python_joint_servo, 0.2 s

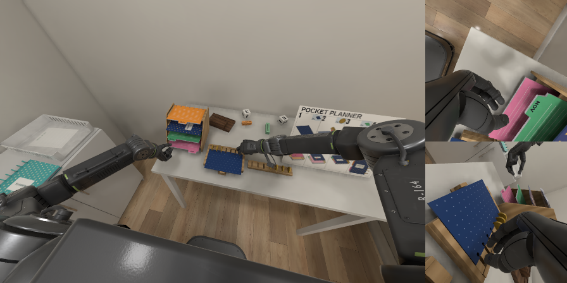R joints 89 22 -138 78 -155 -14 -146, 559 -53 868, 35 12 -93, -5 99 11, 8, tips 13 29 105, 20 50 106, 5 50 106, -8 34 54, -17 32 49. L joints 5 62 -28 112 47 -51 -165, 495 309 900, 88 -32 -35, 33 -12 94, 14, tips 13 -26 104, 20 -53 105, 5 -53 105, -9 -34 55, -18 -33 50. Torso joints 802. Base. Camera 129 16 1467, 61 13 -78, 20 -98 0
right.servo_j([1.557, 0.391, -2.412, 1.364, -2.697, -0.251, -2.548])
right.gripper.move(0.008)
right.move_thumb(0.013, 0.029, 0.105)
right.move_index(0.020, 0.050, 0.106)
right.move_middle(0.005, 0.050, 0.106)
right.move_ring(-0.008, 0.034, 0.054)
right.move_little(-0.017, 0.032, 0.049)
left.servo_j([0.093, 1.075, -0.481, 1.948, 0.826, -0.895, -2.876])
left.gripper.move(0.014)
left.move_thumb(0.013, -0.026, 0.104)
left.move_index(0.020, -0.053, 0.105)
left.move_middle(0.005, -0.053, 0.105)
left.move_ring(-0.009, -0.034, 0.055)
left.move_little(-0.018, -0.033, 0.050)
torso.move(0.802)
base.move(0.000, 0.000, 0.000)

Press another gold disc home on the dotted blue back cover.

right.servo_j([1.568, 0.559, -2.446, 1.419, -2.741, -0.334, -2.610])
right.move_ring(-0.008, 0.034, 0.055)
left.servo_j([0.093, 1.074, -0.481, 1.948, 0.824, -0.896, -2.875])
left.move_thumb(0.013, -0.026, 0.105)
left.move_index(0.020, -0.052, 0.106)
